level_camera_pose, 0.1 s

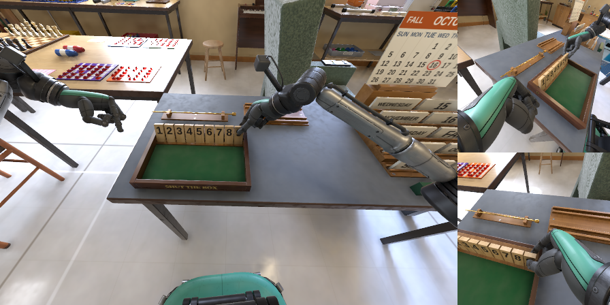R 47 327 362, -58 79 -21, 7 30 95, 2, tips 15 35 124, 16 58 126, 6 45 63, -10 42 56, -22 41 51. L -308 303 329, 52 70 -49, -58 -13 -80, 0, tips 21 -44 81, 18 -48 125, 6 -43 74, -10 -40 66, -22 -39 60. Base. Head -5 33. Camera 387, 2 77 63, 100 -3 0
R512582341442579479507530595002t500500500i500500500m500500500r500500500l500500500 L423576332552570451442487420000t500500500i500500500m500500500r500500500l500500500 B500500500 E500500

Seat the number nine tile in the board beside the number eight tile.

R512580341442579479507530595004t500498500i500501500m500499501
